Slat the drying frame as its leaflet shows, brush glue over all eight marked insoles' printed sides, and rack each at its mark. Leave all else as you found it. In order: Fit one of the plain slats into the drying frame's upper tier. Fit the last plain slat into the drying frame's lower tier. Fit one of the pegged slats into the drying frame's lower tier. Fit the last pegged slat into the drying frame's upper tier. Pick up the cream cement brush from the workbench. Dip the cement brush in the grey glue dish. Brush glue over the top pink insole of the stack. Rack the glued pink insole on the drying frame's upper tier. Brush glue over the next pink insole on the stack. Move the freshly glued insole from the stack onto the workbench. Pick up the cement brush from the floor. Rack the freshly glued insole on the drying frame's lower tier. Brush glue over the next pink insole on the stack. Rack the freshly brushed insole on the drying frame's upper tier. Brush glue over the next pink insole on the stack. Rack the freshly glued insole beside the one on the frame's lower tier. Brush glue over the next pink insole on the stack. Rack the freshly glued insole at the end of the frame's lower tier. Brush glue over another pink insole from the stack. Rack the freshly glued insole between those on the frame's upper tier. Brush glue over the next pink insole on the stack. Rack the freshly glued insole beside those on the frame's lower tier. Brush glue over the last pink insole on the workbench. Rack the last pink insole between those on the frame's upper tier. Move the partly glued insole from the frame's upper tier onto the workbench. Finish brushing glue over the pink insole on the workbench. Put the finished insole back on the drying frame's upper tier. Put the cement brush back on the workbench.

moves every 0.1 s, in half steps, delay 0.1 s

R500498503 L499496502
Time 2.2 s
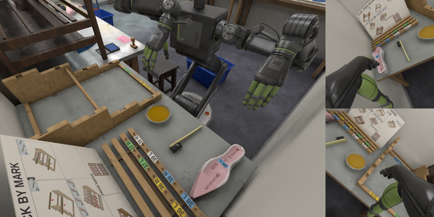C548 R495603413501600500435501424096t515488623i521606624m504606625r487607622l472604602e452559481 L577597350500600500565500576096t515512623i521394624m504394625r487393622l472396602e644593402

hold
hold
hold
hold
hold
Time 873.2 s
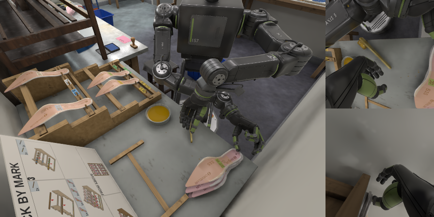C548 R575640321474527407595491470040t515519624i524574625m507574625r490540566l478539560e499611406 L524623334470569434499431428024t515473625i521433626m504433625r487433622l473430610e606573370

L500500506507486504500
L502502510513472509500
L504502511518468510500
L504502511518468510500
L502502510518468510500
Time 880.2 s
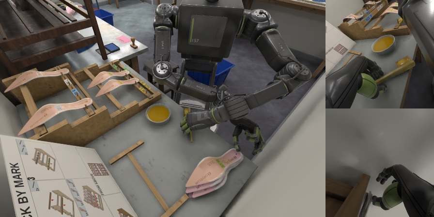C548 R575640321474527407595492471040t515519624i524574625m507574625r490540566l478539560e499611406 L528643350492598516599509494025t515473625i521433626m504433625r487433622l473430610e622595373

hold
hold
hold
hold
Lt500496500i500502500m500503500r500502500l500502500
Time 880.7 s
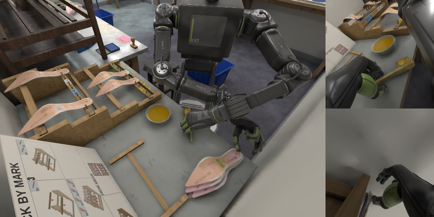C548 R575640321474527407595492471040t515520625i524574625m507574625r490540566l478539560e499611406 L528642350492598516599509494025t515474625i521433626m504433625r487433622l473430610e622595373

Lt502482498i500506500m500507500r500508500l499505500
Rt502500499 Lm500507500
Lt502484497i500506500m500506500r500508499
Li500506500r501509498
Lt501488497i500506500m500504500
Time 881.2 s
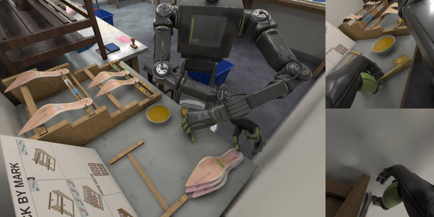C548 R575640321474527407595492471040t515519624i524574625m507574625r490540566l478539560e499611406 L528642350492598516599509494004t517459623i521439626m504440626r487442621l472435610e622595373

Lt501484494i500506500m501505499r501509498
L499498502t501479491i500506499m501505498r501510497
Lt501477489i500509498r501511496
Lt500476488m500504497r501510494
Lt498475487r500507496
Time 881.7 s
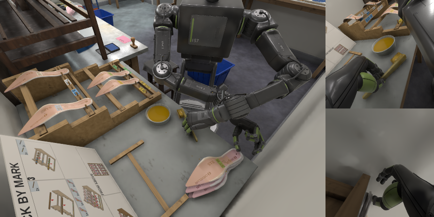C548 R575640321474527407595492471040t515520624i524574625m507574625r490540566l478539560e499611406 L528642350492598517599509494001t519456623i522437628m505442625r488449620l472435610e622595373

hold
hold
hold
hold
L499500502
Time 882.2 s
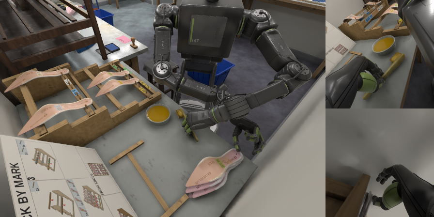C548 R575640321474527407595492470040t515520624i524574625m507574625r490540566l478539560e499611406 L528642350492598517599509494001t519456623i522437628m504442625r487450620l471435610e622595373

Rt502499500
hold
Rt502499501
hold
hold
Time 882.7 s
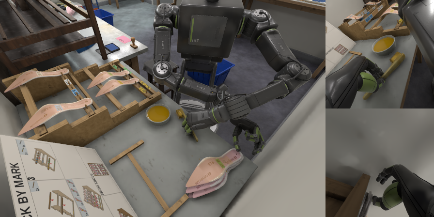C548 R575640321474527407595492471040t515519625i524574625m507574625r490540566l478539560e499611406 L528642350492598517599509494001t519456623i522437628m504442625r487450620l471435610e622595373

Lt499510502i499494500m500493500r499492502l501495500
Lt499515501i497494500m500493499r500494500
Lt500514501i496494500m501493499r501494500
Lt499515500i498494499m500494500r501493500
Lt498509501i501494500m500497501r500491501
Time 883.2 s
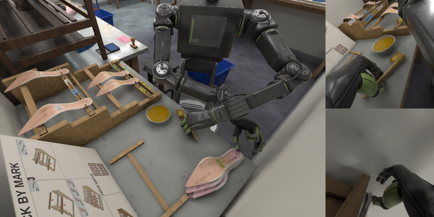C548 R575640321474527407595492470040t515519625i524574625m507574625r490540566l478539560e499611406 L528642350492598516599509494023t518470624i518430628m505434624r487442620l472431610e622595373

Lt498504500i503497499m499499501r500491501
Lt498499500i502502499m500501501r500493501
hold
Li500505498m500501500
Rt502500499
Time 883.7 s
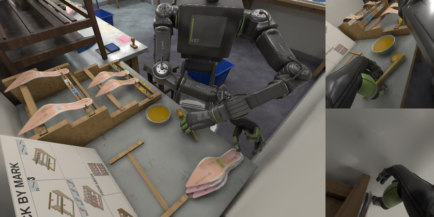C548 R575640321474527407595492470040t515519625i524574625m507574625r490540566l478539560e499611406 L528642350492598516599509494026t516473624i521430626m504434625r487432621l472431610e622595373

hold
hold
hold
hold
Lt501488500i501506500m500507500r500507501l500505500
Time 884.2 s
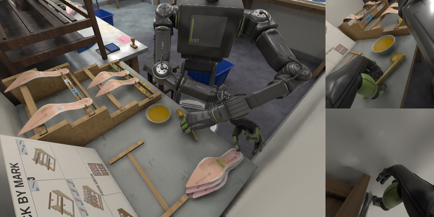C548 R575640320474527407595492470040t515519624i524574625m507574625r490540566l478539560e499611406 L528642350492598516599509494024t516473624i521433625m504434625r487432621l472431610e622595373

Lt501487500i501510498
Rt503500501 Lt501488500i500510498m500507500r500507500
Li499510497m500503500r500506499
Lt500493498i499510497
Lt500490497i499510497
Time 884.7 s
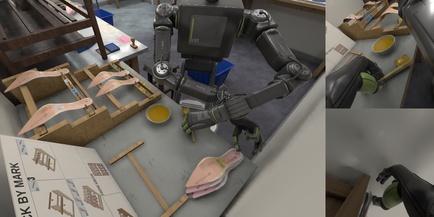C548 R575640321474527407595492470040t515519624i524574625m507574625r490540566l478539560e499611406 L528642350492598516599509494005t516462625i521443623m504441625r487442622l472435610e622595373

Lt501487495
Lt501486495r501500500
Lt501485494
Lt501483494r501501500
hold
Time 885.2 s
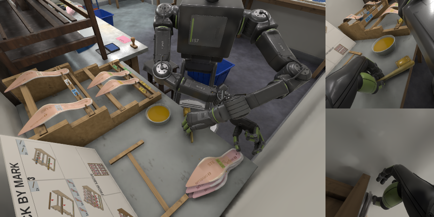C548 R575640321474527407595492470040t515520625i524574625m507574625r490540566l478539560e499611406 L528642350492598516599509494003t515460624i521443624m504441626r488441622l472435610e622595373

Rt503499500
hold
hold
hold
L498486499
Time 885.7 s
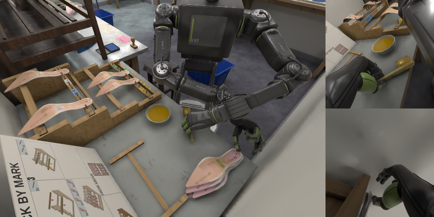C548 R575640321474527407595492470040t515519624i524574625m507574625r490540566l478539560e499611406 L528642350492598516599509494003t515460624i521442624m504440626r488441622l472435610e622595373

L498472490
L494452471
L491440455497502497500
L490430451489502491500
L493434459479502482500
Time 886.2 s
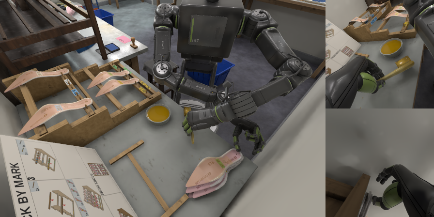C548 R575640320474527407595492470040t515519624i524574625m507574625r490540566l478539560e499611406 L527630341496599513600505493003t515460624i521442624m504440626r488441622l472435610e616587371

L497444470472502478500
L499456480470504477500
L500466484471504475500
Rt502500500 L501468487471504475500
L501468487470502477500
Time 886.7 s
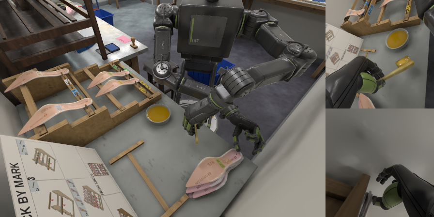C548 R575640321474527407595492470040t515519624i524574625m507574625r490540566l478539560e499611406 L528618333518597487598481492003t515460624i521442624m504440626r488441622l472435610e609572370

L499470489470502477500
L501472487471504475500
L502474486471504475500
L504478483472502478500
L506480481470504477500
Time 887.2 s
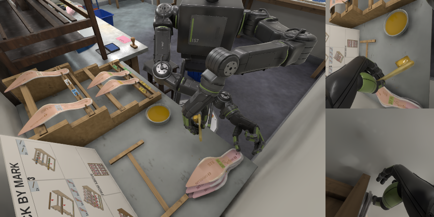C548 R575640321474527407595492470040t515519624i524574625m507574625r490540566l478539560e499611406 L530610327538584461591458498003t515459624i521442624m504440626r488441622l472435610e603562371

L507482477471504475500
L508484475471504475500
L510486474471504475500
L511488472470504477500
L514492469472502478500
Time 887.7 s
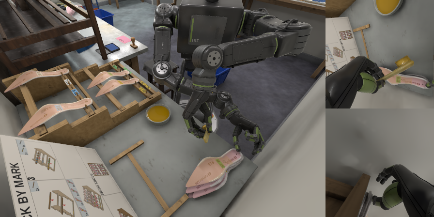C548 R575640321474527407595492470040t515519624i524574625m507574625r490540566l478539560e499611406 L533605319553559439579439509003t515459624i521442624m504440626r488441622l472435610e596557373

L516496466472502478500
L516498466471504475500
L515498465471504475500
Rt503499500 L516498463470504477500
L516504466472502478500
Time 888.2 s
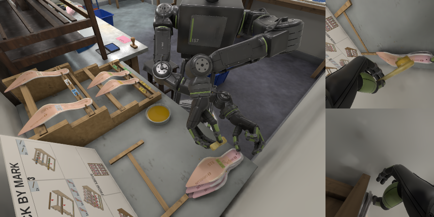C548 R575640321474527407595492470040t515520624i524574625m507574625r490540566l478539560e499611406 L538604308561527426564427526003t515459624i521442624m504440626r488441622l472435610e592556374

L515518473480502483500
Rt503499501 L510530482489502491500
L505522494
hold
hold
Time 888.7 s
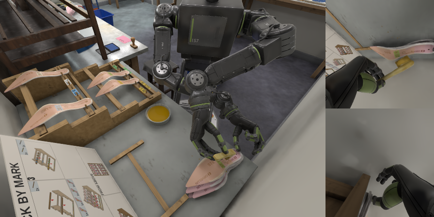C548 R575640321474527407595492470040t515519625i524574625m507574625r490540566l478539560e499611406 L540608304562515423558425532003t515459624i521442624m504440626r488441622l472435610e590560373

hold
hold
Rt502499500
L500496500
hold
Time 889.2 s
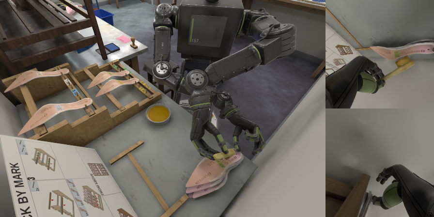C548 R575640321474527407595492470040t515519625i524574625m507574625r490540566l478539560e499611406 L540608303562515423558425532003t515459624i521442624m504440626r488441622l472435610e590560373

hold
hold
hold
hold
hold
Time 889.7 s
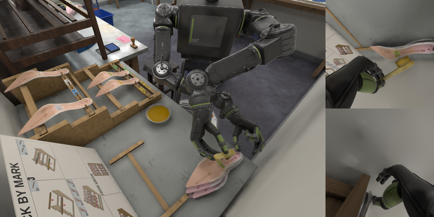C548 R575640321474527407595492470040t515519625i524574625m507574625r490540566l478539560e499611406 L540608303562515423558425532003t515459624i521442624m504440626r488441622l472435610e590560373

hold
hold
Rt502500499
hold
L504512501493500496500
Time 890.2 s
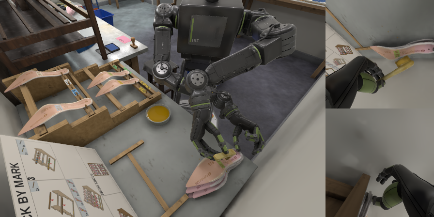C548 R575640321474527407595492470040t515519624i524574625m507574625r490540566l478539560e499611406 L540608303562515423558425532003t515459624i521442624m504440626r488441622l472435610e590560373

R500500503 L511536499482500493500e500534494
R500502503 L507546498482500493500e494546495
L494536495
Rt503499501 L478514489
Rt504499501 L469496484t499499499m500502499r500503499
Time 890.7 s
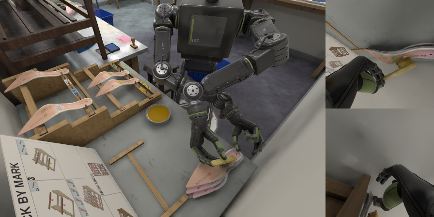C548 R575640321474527407595492470040t513519624i524574625m507574625r490540566l478539560e499612406 L540616301562505422555426540003t515460624i521443624m504440626r488439623l472435610e587568373

L463484484t499498499m500504499r499506497
Rt505500501 L463482484t500496498m500505498r499508496e467522514
L484488494500502500500t501490497m500503499r500508496e490524502
L513498509t502485495m500500499r501507497e525514490
L532506518t503480493m500498500r502506498e546506484
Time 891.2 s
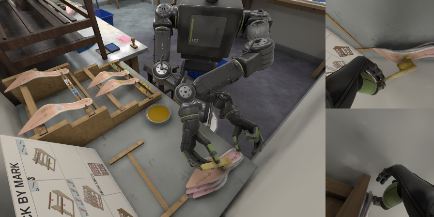C548 R575640321474527407595492471039t514520625i524574625m507574625r490540566l478539560e499612406 L534613299562505422555426539004t514464625i521447623m504443625r487444620l472435610e583572374

Rt505499500 L538514520e547504485
L518510510
L487498494t500495499r500498501
L466486484t500492498r500498501
L461482484t501488497r500498501e457518513
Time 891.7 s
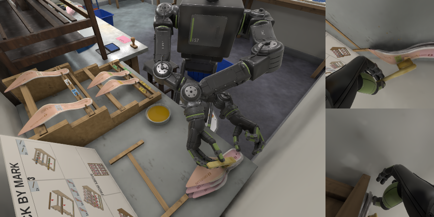C548 R575640321474527407595492471040t514519624i524574625m507574625r490540566l478539560e499611406 L536614299562505422555426539005t514463625i521445623m504441625r487441622l472435610e584573374

Re500504500 L478478492t502484495e479520508
L502472504t503481494r501502500e508504497
L513476519t504479492m500501501r501505499
L505494536
R499500502 L492510533
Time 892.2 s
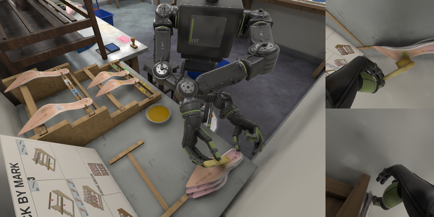C548 R575640321474527407595492470040t514519624i524574625m507574625r490540566l478539560e499612406 L534610302562505422555426539003t515459624i521442624m504441626r488442622l472435610e585574373

L485520511
L500522506
L528520519t499499499m500502498r499503498
Rt505499500 L550516531t500499498m500504497
L556516533t500497498r499504497
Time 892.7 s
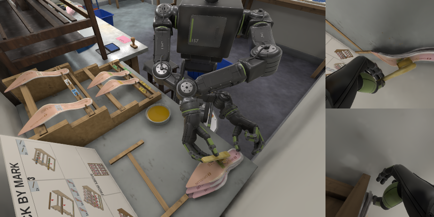C548 R575640321474527407595492471040t514520624i524574625m507574625r490540566l478539560e499612406 L538616307562505421555426539004t514463625i521445623m504442625r487442622l472435610e590576372

L528508517t501492496r500504497
L484498491t502486495m500500501
L454488476t503482495m501498502r501502500
L449480474
L475486489m500499500r501499502
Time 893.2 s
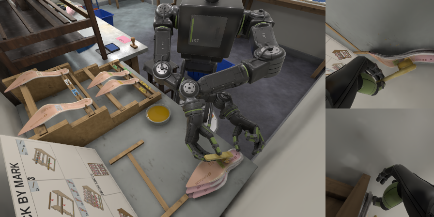C548 R575640321474527407595492471040t514519624i524574625m507574625r490540566l478539560e499612406 L535615304562505422555426539004t514462624i521445624m504441626r487442622l472435610e586577373

L515498513i499508497r501501501
L543510527t502485495r501503500
L553512530t502486495m499503498r501506499
L538510523i500510496m499504498r501507497
L515504510m500505498r500507496
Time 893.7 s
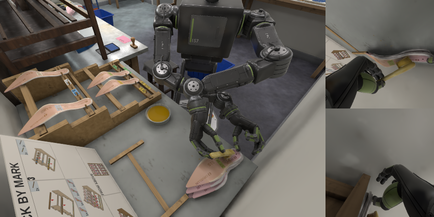C548 R575640321474527407595492471040t514519624i524574625m507574625r490540566l478539560e499612406 L543617309562505421556426539003t514461624i520444624m503441625r488442623l472435610e596577371

L502500504
Rt506500501
hold
L496498499
L478494489
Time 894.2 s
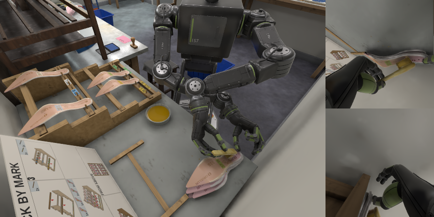C548 R575640321474527407595492471040t515519625i524574625m507574625r490540566l478539560e499612406 L543618310562505422555426539003t514462625i521445624m503443624r487443621l472435610e596577371

L459490477
L451486474
L456480477
L479472490
L503466505
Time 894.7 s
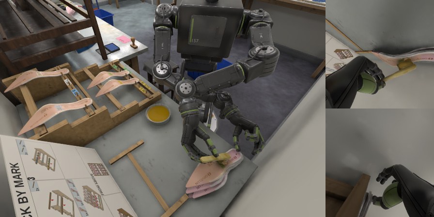C548 R575640321474527407595492471040t515520625i524574625m507574625r490540566l478539560e499612406 L533613304562505422555426539003t514462625i521445624m503443624r487444621l472435610e585577374

L510468506
Rt505499499 L505476504500502500500m501497501r500497502
L497486503500510497500m501495503r500493503
L492490506499518492500m502494503r500491504
L489496509501526487500e518488495
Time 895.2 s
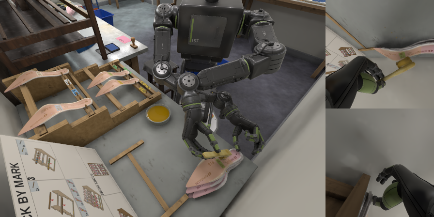C548 R575640321474527407595492471040t515519624i524574625m507574625r490540566l478539560e499612406 L534608305556503417555424535004t514461624i521444624m505439627r487439623l472435610e589573372

L489498509502530486500t502486495i499510496m500501499r500499500e524486494
L488502508502532486500m499503498r500505497e524490494
Rt505500501 L489506506500532484500
L489508506502532483500
L491506508503532484500
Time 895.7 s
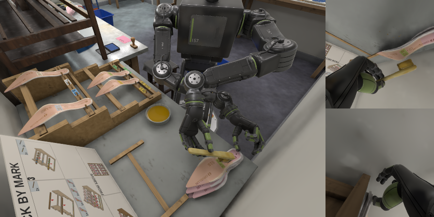C548 R575640321474527407595492471040t515519624i524574625m507574625r490540566l478539560e499612406 L529610306530498404551416517004t514460624i521444624m504440626r487439622l472435610e596570371

L491506508502534486500
L489508506502534486500
L489508506502532486500
L489506506502532486500
L490506505503532484500e521484500
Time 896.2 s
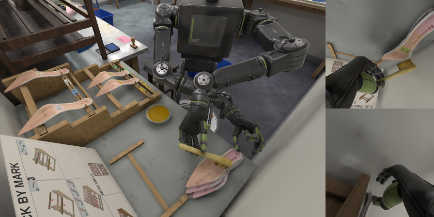C548 R575640321474527407595492471040t515519624i524574625m507574625r490540566l478539560e499612406 L525612307498498400541409501004t514460624i521444624m504440626r487439622l472435610e604569370

L489506504502532483500
L488506505500534484500
L488506505502534486500
L489506504502532486500
L489506504502532486500
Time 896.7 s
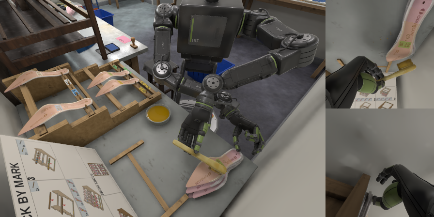C548 R575640321474527407595492471040t515519624i524574625m507574625r490540566l478539560e499612406 L521615308468503405525404489004t514460624i521444624m504440625r487439622l472435610e608566370

L489506504503532484500e503478503
L489506504503534484500e500476503
L486506504503534484500e497480503
L487506502500532484500e495484503
L486510504500532484500
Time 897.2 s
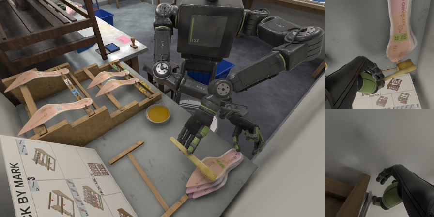C548 R575640321474527407595492471040t514519624i524574625m507574625r490540566l478539560e499612406 L517618309442512420505402482004t514460624i521444624m504440625r487439622l472435610e609561371

L486512504502532486500
L486510504502526489500
L489510504501518490500
L493504502500510494500
L497500503
